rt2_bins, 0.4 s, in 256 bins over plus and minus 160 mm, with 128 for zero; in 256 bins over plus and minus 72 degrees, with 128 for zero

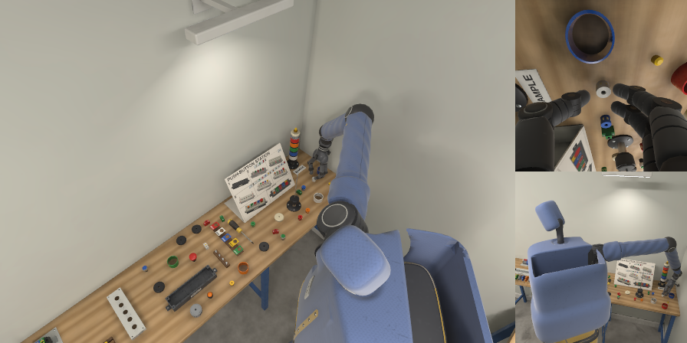R 140 -1035 849, 13 28 -95, -73 68 10, 33, tips 0 -28 176, 15 27 178, -15 27 178. Base. Camera 220 346 2386, 14 -65 -75, -98 -19 -1

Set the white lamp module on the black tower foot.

0 127 130 109 128 128 128 199 128 128 128 128 128 128 128 128 128 128 128 128
